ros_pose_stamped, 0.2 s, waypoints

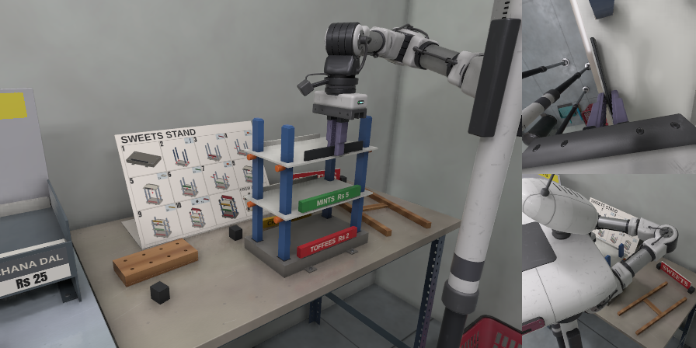R 349 329 270, 0 1 -100, 91 42 1, 12. Base. Camera -376 635 457, 93 -18 -31, -19 -98 1
pose: {position: {x: 0.3488, y: 0.3293, z: 0.2697}, orientation: {x: 0.539, y: 0.843, z: 0.004, w: 0.001}}
gripper: {position: 0.0116}
base: {forward: 0.0000, left: 0.0000, turn_left: 0.000}

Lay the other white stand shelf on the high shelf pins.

pose: {position: {x: 0.3488, y: 0.3293, z: 0.2690}, orientation: {x: 0.539, y: 0.843, z: 0.005, w: -0.002}}
gripper: {position: 0.0224}
base: {forward: -0.0001, left: 0.0001, turn_left: 0.000}
